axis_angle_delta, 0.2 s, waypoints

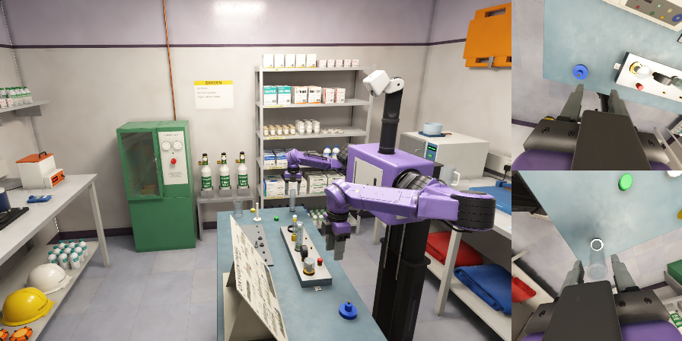R 276 -470 120, 0 0 -100, 93 -37 0, 52. L 400 260 213, 1 0 -100, 0 -100 0, 48. Base. Camera 850 1047 792, -22 -92 -32, -97 23 -1

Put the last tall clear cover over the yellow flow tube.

right position: 0.0 0.0 -0.8; rotation: -0.35 -0.94 -0.01 0.2
left position: 0.0 0.0 0.0
base: 0.0 0.0 0.0
